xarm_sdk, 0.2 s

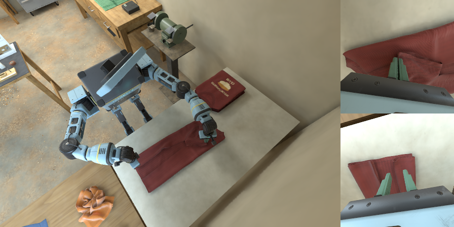R 567 -177 103, 0 0 -100, -100 -5 0, 32. L 717 307 43, 9 -6 -99, -50 -86 1, 2. Base. Camera 945 -70 1215, -42 23 -88, 58 81 -7
right.set_servo_cartesian([566.5, -177.5, 103.2, -179.8, -0.3, -87.2])
right.set_gripper_position(251)
left.set_servo_cartesian([716.7, 307.2, 43.0, 179.4, -6.3, -30.0])
left.set_gripper_position(15)
base.move(0.0, 0.0, 0.0)

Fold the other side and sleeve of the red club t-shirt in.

right.set_servo_cartesian([566.8, -177.9, 102.8, -179.8, -0.2, -87.2])
left.set_servo_cartesian([723.7, 300.8, 41.7, 182.7, -9.9, -36.5])
left.set_gripper_position(0)
base.move(0.0, -0.1, 0.0)
